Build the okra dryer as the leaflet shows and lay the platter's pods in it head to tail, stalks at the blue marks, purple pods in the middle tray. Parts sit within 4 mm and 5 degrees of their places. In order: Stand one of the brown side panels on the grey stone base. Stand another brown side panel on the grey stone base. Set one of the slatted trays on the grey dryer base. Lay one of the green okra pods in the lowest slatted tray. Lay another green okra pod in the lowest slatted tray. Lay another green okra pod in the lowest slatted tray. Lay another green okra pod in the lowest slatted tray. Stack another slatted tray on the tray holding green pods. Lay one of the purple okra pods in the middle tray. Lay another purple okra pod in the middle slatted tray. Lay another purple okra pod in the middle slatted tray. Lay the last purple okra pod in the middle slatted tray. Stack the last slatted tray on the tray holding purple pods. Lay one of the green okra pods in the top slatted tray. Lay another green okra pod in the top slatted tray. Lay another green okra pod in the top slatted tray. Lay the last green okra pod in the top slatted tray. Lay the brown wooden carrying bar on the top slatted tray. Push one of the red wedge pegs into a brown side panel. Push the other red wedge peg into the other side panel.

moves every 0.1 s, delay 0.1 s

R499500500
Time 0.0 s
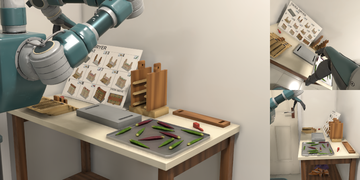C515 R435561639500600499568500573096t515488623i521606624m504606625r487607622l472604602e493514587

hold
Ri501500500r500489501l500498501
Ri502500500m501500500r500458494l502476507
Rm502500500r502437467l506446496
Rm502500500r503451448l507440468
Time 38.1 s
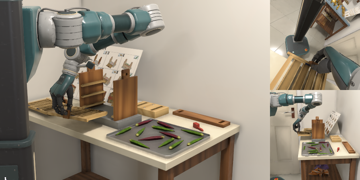C515 R435620633513598514433519428009t514538625i522560625m502564628r490540566l479539560e511533626

hold
hold
R503499502505506500500
R508497505509511500500
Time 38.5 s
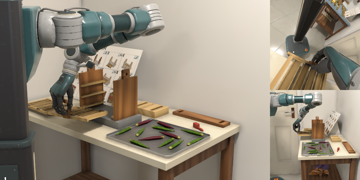C515 R435620633514598516431521431009t514538625i522560625m502564628r490540566l479539560e512533625

R512497508507509500500
R514499513
R517501519
R521501524
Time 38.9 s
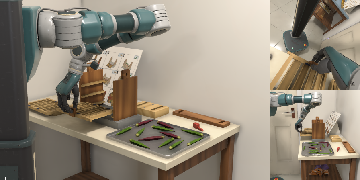C515 R440620638515597520426525438009t514538625i522560625m502564628r490540566l479539560e516532620

R525501526
R527501527
R526502528e502500496
R524502527e501497499
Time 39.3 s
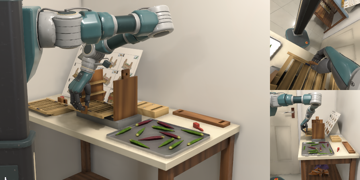C515 R453621651515597520425524438009t514538625i522560625m502564628r490540566l479539560e519533616

R519501521e499499501
R514501514
R510502510
R508501509501500499500
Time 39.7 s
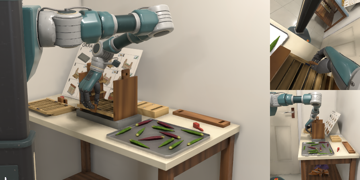C515 R459622658515597520426524438009t514538625i522560625m502564628r490540566l479539560e519533616

R505501505
hold
Rt500504498
R501500502m499497500
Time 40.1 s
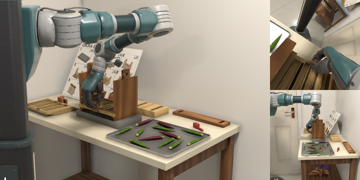C515 R460622659515597520426524438009t514539625i522561625m502565628r490540566l479539560e519533616

Rt500502498i499492498m499498500
R501501502t500502500i500497500m500499500
Rt500500501i500501500m501500500
Rt500499500m501501499
Rt500498500i500501499m500501499
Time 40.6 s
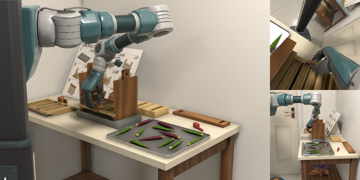C515 R461622659515597520426525438012t514538625i522564626m501567629r490540566l479539560e519533616

Rt500497500i500501499m500501499
Rt501493500i500504500m500503499
Rt501489500i500508500m501505498
Ri501509500m504503497
